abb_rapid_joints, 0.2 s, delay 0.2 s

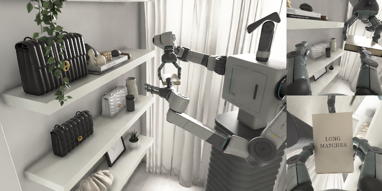R joints 93 79 -67 113 -66 91 -121, 399 -270 1335, 15 40 -90, 94 -34 0, 94, tips 0 -58 146, 12 53 147, -12 53 147. L joints 55 16 -57 85 -55 42 -157, 503 -184 1325, -4 -100 0, -100 4 0, 126, tips 0 75 145, 12 -74 147, -12 -74 147. Torso joints 401. Camera 970 807 1731, -32 -86 -39, -94 35 -1
T_ROB_R: MoveAbsJ [92.8,78.7,-67.3,112.7,-66.0,91.1,-121.0], vmax, fine, tool0;
T_ROB_R: g_MoveTo 93.7;
T_ROB_R: Set_thumb [0.0,-57.8,145.7];
T_ROB_R: Set_index [11.5,52.9,146.6];
T_ROB_R: Set_middle [-11.5,52.9,146.7];
T_ROB_L: MoveAbsJ [54.9,16.2,-56.5,84.6,-55.2,41.6,-157.0], vmax, fine, tool0;
T_ROB_L: g_MoveTo 126.1;
T_ROB_L: Set_thumb [0.0,75.1,145.5];
T_ROB_L: Set_index [11.5,-74.1,146.5];
T_ROB_L: Set_middle [-11.5,-74.1,146.5];
Set_torso [401.3];

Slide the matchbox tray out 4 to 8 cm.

T_ROB_R: g_MoveTo 78.5;
T_ROB_R: Set_thumb [0.0,-43.5,146.5];
T_ROB_R: Set_index [11.5,41.1,146.8];
T_ROB_R: Set_middle [-11.5,41.2,147.4];
T_ROB_L: MoveAbsJ [55.1,15.1,-57.1,84.4,-55.8,40.7,-156.6], vmax, fine, tool0;
T_ROB_L: Set_thumb [0.0,75.2,145.4];
